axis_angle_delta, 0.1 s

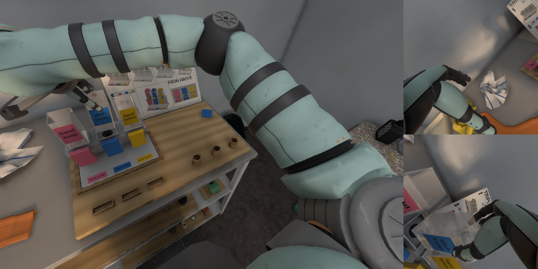R 560 4 1105, 13 -37 -92, 99 3 13, 31, tips 13 8 105, 13 67 105, 5 38 53. L 500 332 1240, 0 0 -100, -100 0 0, 81, tips 13 10 103, 18 -89 104, 3 -90 105. Base. Head -31 41. Camera 130 -41 1369, 55 -39 -74, -51 -86 7

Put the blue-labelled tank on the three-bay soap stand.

right position: -0.1 0.3 -1.1; rotation: -0.10 0.06 -0.99 1.7; gripper: 1.6; thumb: 0.1 2.2 -0.3; index: 0.2 -2.1 -0.4; middle: 0.0 0.0 0.0
left position: 0.0 0.0 0.0
base: 0.0 0.0 0.0
